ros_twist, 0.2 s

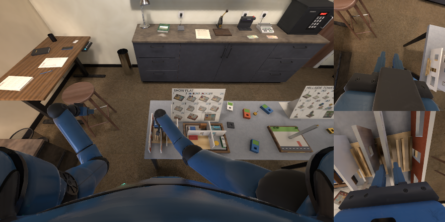R 505 41 89, 0 0 -100, 1 100 0, 24. L 535 500 302, 54 0 -84, -1 -100 0, 24. Base. Head 0 56. Camera 102 0 951, 56 0 -83, 0 -100 0

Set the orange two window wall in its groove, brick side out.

right_twist: {linear: {x: 0.002, y: -0.003, z: -0.002}, angular: {x: -0.05, y: 0.00, z: 0.00}}
right_gripper: {position: 0.000}
left_twist: {linear: {x: 0.000, y: 0.000, z: 0.000}, angular: {x: 0.00, y: 0.00, z: 0.00}}
left_gripper: {position: 0.024}
cmd_vel: {linear: {x: 0.000, y: 0.000}, angular: {z: 0.00}}
head: {pan: 0.00, tilt: 0.00}
